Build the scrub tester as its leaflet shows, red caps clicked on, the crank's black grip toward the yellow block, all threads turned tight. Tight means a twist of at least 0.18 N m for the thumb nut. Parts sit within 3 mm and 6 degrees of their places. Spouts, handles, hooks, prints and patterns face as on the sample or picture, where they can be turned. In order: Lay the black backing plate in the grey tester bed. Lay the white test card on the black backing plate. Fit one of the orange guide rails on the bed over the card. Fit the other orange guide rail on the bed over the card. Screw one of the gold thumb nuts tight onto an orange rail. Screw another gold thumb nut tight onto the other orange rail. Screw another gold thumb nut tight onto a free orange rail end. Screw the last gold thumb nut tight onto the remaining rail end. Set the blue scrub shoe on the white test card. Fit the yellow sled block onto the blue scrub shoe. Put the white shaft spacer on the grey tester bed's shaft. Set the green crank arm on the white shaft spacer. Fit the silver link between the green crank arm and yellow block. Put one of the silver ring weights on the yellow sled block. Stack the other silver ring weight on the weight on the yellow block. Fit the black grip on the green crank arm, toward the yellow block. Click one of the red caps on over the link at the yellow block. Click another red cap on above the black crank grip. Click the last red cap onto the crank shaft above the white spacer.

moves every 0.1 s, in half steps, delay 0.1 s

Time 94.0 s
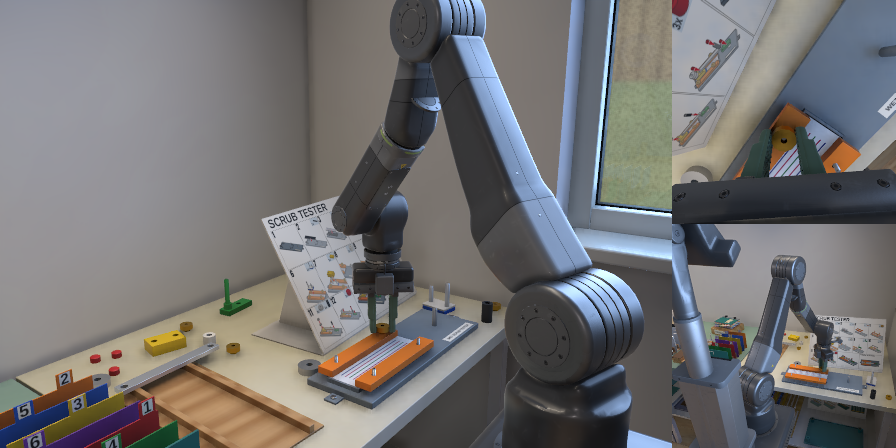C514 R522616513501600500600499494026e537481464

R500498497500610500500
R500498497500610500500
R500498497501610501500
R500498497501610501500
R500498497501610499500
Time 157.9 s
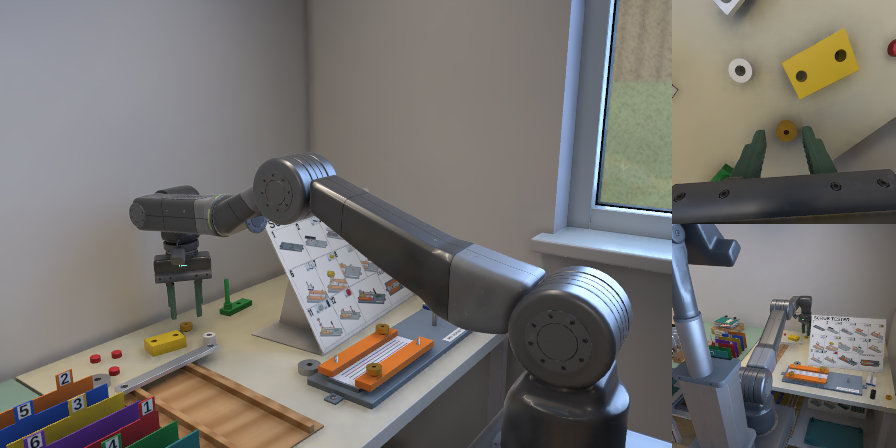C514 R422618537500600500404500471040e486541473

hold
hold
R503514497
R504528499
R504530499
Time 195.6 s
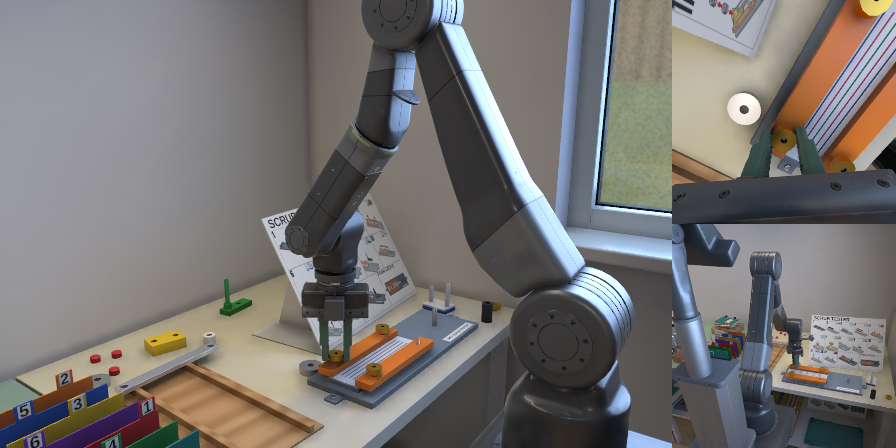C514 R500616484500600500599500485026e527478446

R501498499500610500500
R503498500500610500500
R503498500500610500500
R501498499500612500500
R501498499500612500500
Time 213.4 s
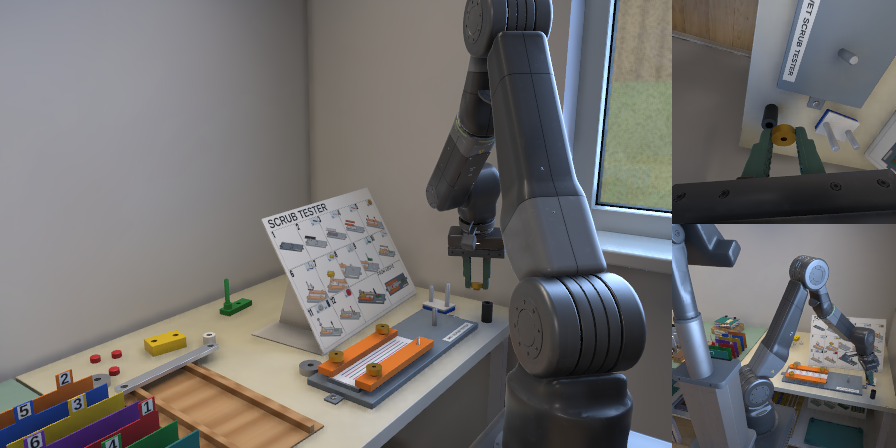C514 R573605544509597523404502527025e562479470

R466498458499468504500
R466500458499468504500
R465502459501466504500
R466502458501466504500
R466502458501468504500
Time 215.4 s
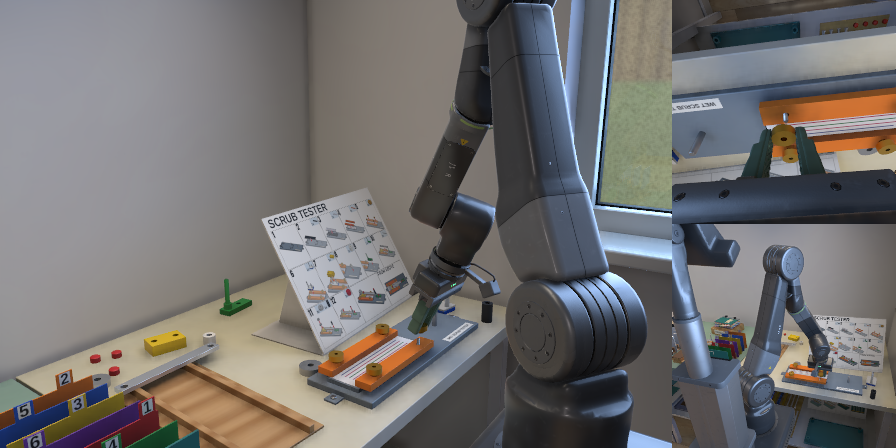C514 R537611503468592525438500421025e557471452

hold
hold
hold
R499502499
R499506499
R499508499
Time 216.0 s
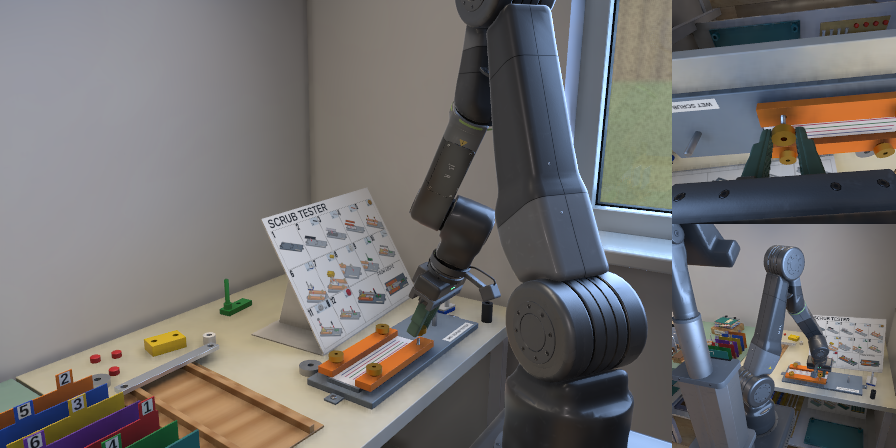C514 R537612502468591525439500421025e556471452

R500508497
R500506497
R501506499
R501508499
R500512497
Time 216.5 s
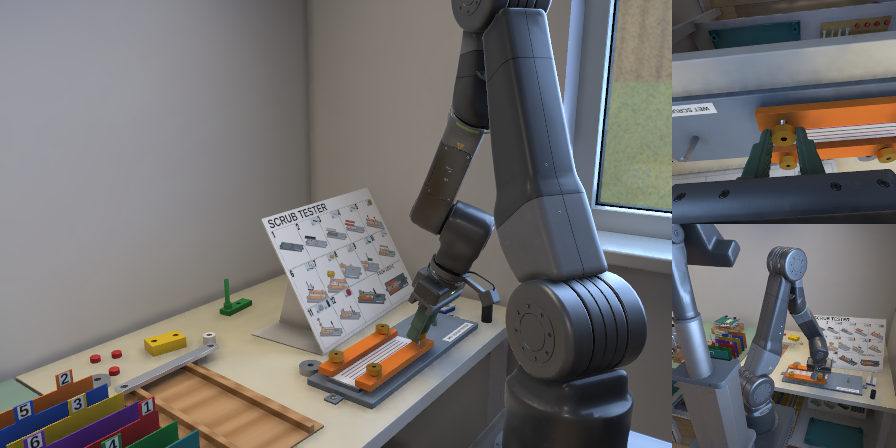C514 R537614502468591525439500421025e556472455

R500508497
R500502497499498499500
hold
hold
R500502497500500500510
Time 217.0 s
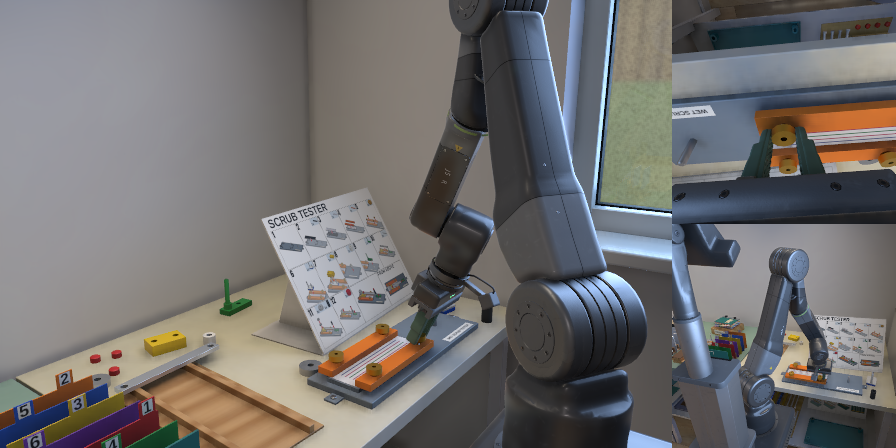C514 R537615502468591525440500420025e555473457

R500502497500500500508
hold
hold
R501498499499500499500
R501498499496500496500
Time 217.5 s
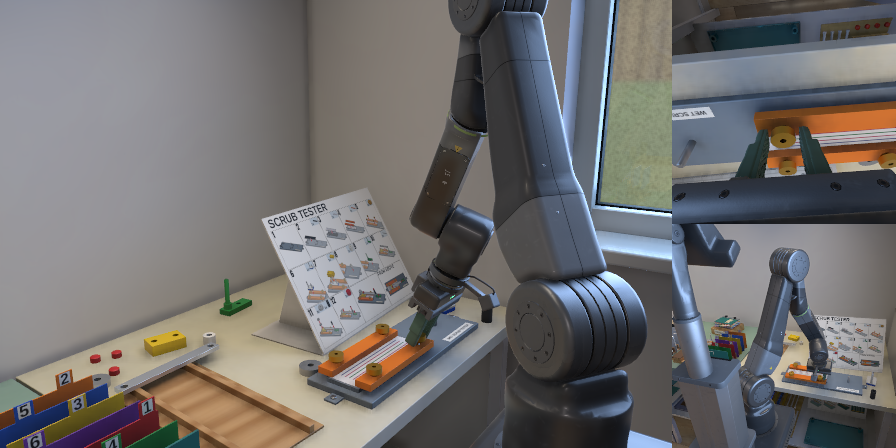C514 R537616502468592524440500420033e555473457

R500498497493500490500
R500500497489500486500
R500500497486500483500
R501500499484500479500
R503500497484500476500
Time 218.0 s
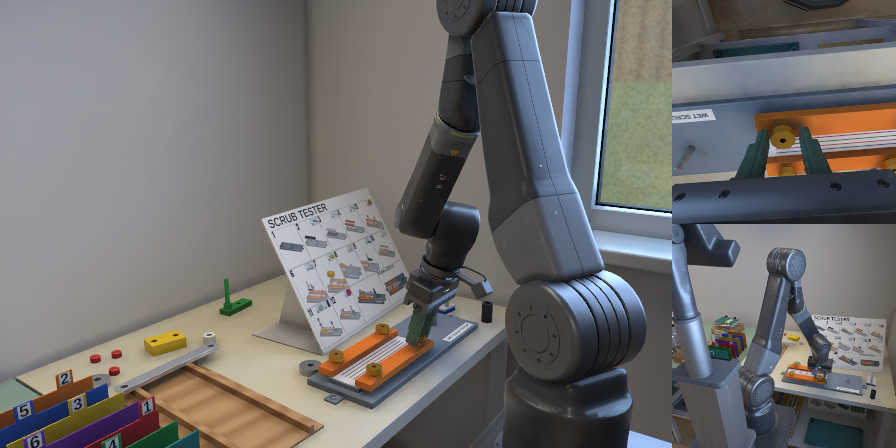C514 R537616502479597515440499420033e551473456

R503500497483500477500
R503498497484500479500
R503498497489500483500
R503498497492500489500
R501498499496502493500
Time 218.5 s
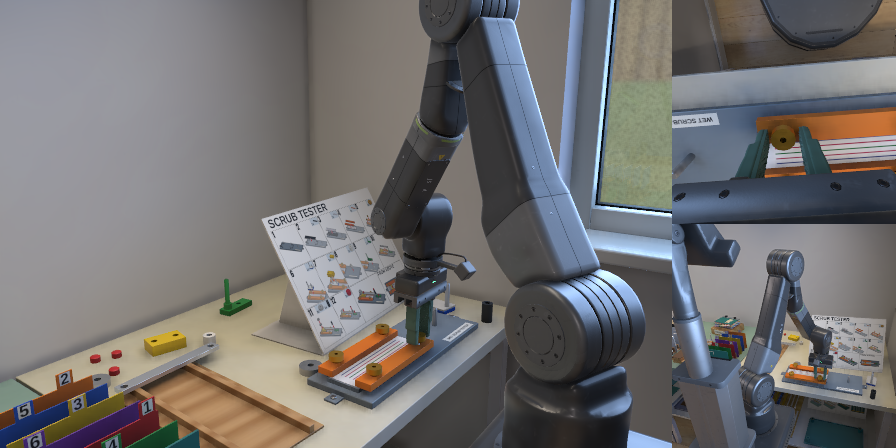C514 R538615501498600501440500420033e546475457

hold
R500500497500500500500
R500500497500500500489
hold
hold
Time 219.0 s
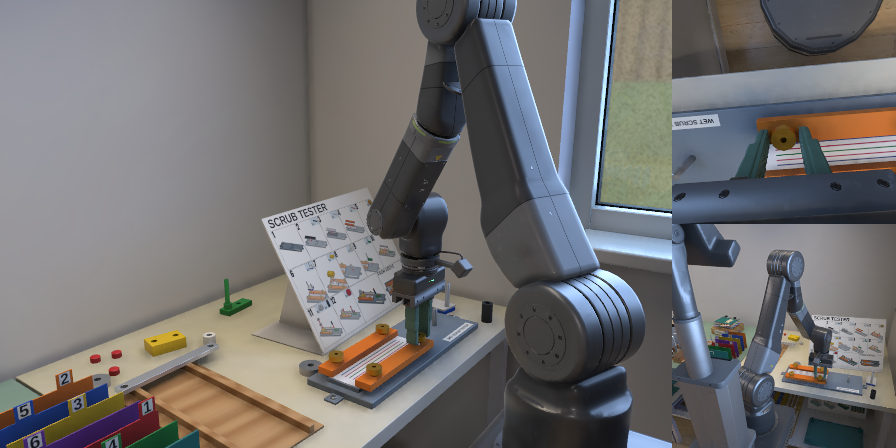C514 R538615501500600500439500421032e545476458

hold
R501500496500500500495
R501500496499500501495
hold
hold
R501500496500544500500
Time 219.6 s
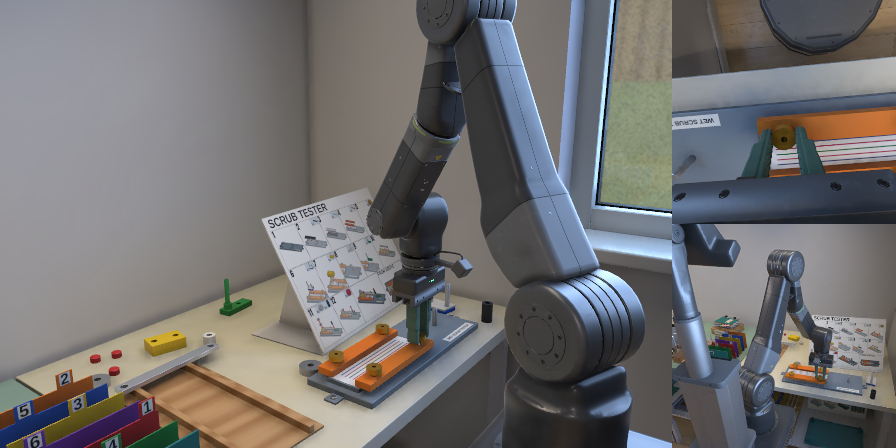C514 R538615502500600500439500421025e545476458

R501500496500590500500
R501500496499608501500
R501500496499612501500
R501500496500612500500
R500500497500610500500
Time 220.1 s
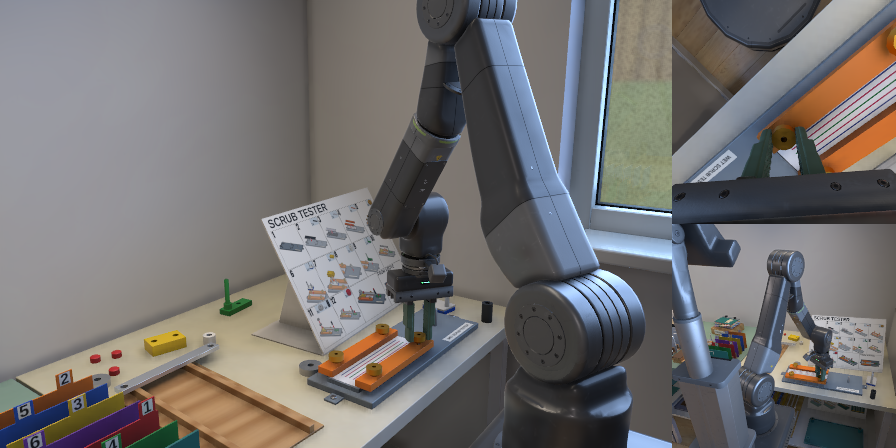C514 R538615502500600500402500483025e545476458

R499500496499610501500
R499500496499612501500
R499500496500612500500
R499500496500610500500
R499500496500610503500
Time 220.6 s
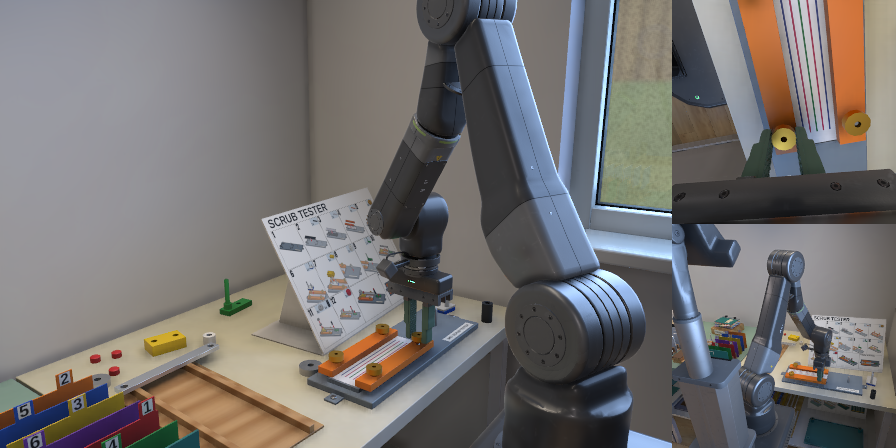C514 R538615502501600500435500576025e545476458

R500500497500610503500
R500500497500610500500
R500500497500610500500
R500500497500610500500
R500500497500602500500
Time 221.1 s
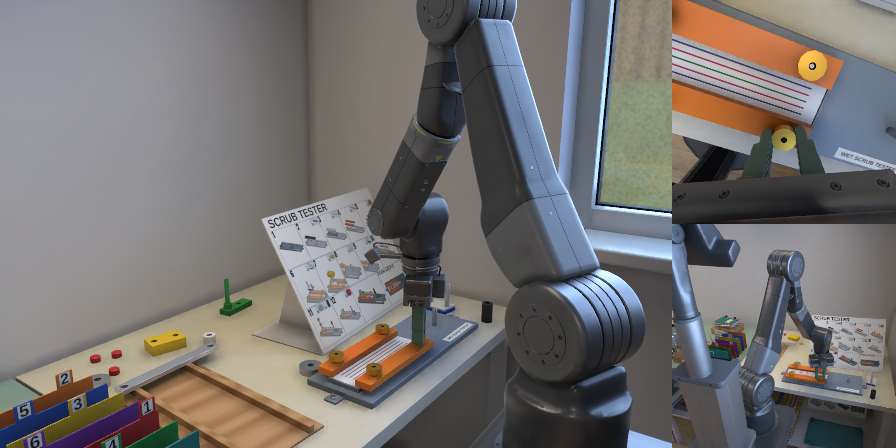C514 R538616502500600500532500595024e545476458

R500500497500564500500
hold
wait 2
R500500497500500500510
R500500497500500500508
hold
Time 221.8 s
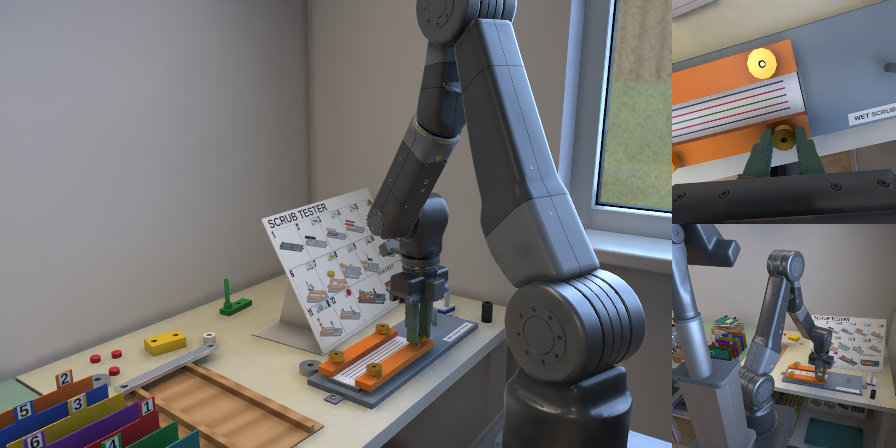C514 R538616502500600500573500568024e545476458

hold
hold
hold
R500498500500476500500
R500498500500432500500
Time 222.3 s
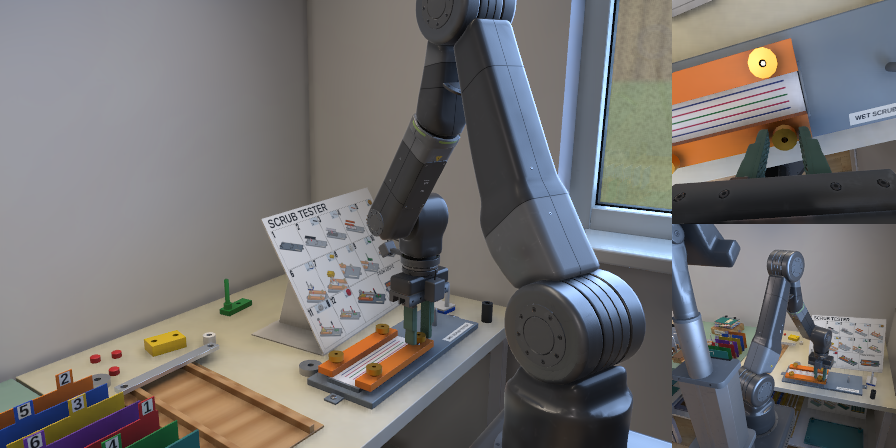C514 R538616501500600500573500568032e545476458

R500498497500400500500
R500498497500390500500
R501498499500390500500
R501500499500390500500
R501500499500390500500
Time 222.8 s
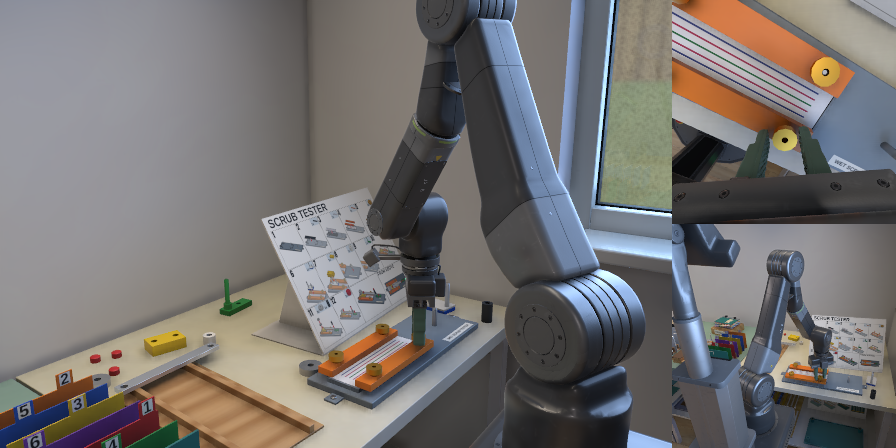C514 R538615501500600500496500600032e545476458

R499500499500390500500
R499498499500390500500
R501498499500390500500
R501498499500390500500
R501500499500390500500
